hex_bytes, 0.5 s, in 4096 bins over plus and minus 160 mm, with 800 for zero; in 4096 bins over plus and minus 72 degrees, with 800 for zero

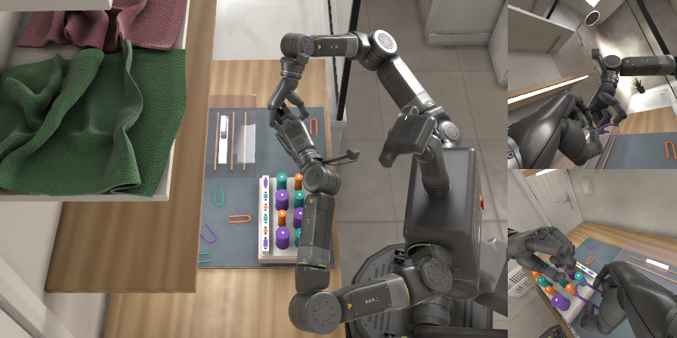R 69 1288 988, 41 69 -60, -90 19 -39, 18, tips 17 24 107, 17 68 108, 7 45 63, -10 43 56, -22 42 51. L 67 1248 948, -15 71 69, 41 68 -61, 8, tips 17 -30 106, 18 -63 108, 6 -43 74, -10 -40 66, -21 -39 60. Base. Camera 2328, -3 83 55, 100 3 0

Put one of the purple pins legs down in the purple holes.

80680B80F800800800FA18008008008008008008008008008008008008008008007F48107F1800800800EFE7FF7E97F980480A7FD8018017F3800800800800800800800800800
